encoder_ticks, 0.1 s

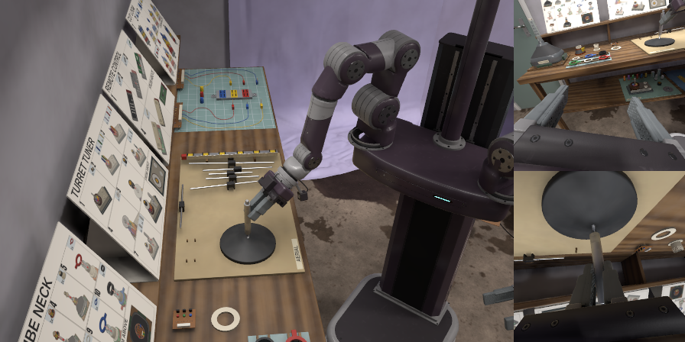R joints 27 -15 93 90 0 -38 0, 403 -359 125, 69 -34 -64, 45 89 0, 17. L joints 68 62 20 110 -112 -73 148, 314 294 113, 67 -71 -22, -73 -59 -35, 94. Torso joints 709. Base. Camera 1255 293 1075, -64 -48 -60, -60 80 1
2351,1873,3108,3072,2047,1616,2050,17,2827,2752,2278,3294,773,1219,3729,94,709,0,0,2048

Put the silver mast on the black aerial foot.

2350,1886,3115,3060,2048,1608,2050,0,2827,2752,2278,3294,773,1219,3729,94,709,0,0,2048
